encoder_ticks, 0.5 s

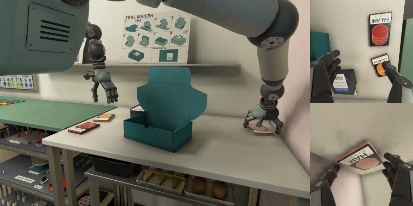R joints 70 54 -99 46 -26 7 18, 719 -596 31, 60 -4 -80, 26 95 14, 109, tips 0 -64 145, 23 62 146, 0 62 147, -23 62 147. L joints 106 29 -120 99 -61 14 57, 536 131 143, -2 -10 -99, 22 97 -11, 103, tips 0 61 145, 23 -60 147, 0 -60 147, -23 -60 147. Torso joints 828. Base. Camera -201 -413 315, 92 34 -21, 35 -94 0
2844,2664,923,2572,1753,2130,2255,109,0,-64,145,23,62,146,0,62,147,-23,62,147,3256,2377,687,3177,1354,2202,2699,103,0,61,145,23,-60,147,0,-60,147,-23,-60,147,828,0,0,2048

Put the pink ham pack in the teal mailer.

2834,2655,924,2557,1761,2136,2254,99,0,-57,145,23,56,146,0,57,147,-23,57,147,3256,2376,687,3177,1354,2202,2699,104,0,62,145,23,-60,147,0,-60,147,-23,-60,147,828,0,0,2048
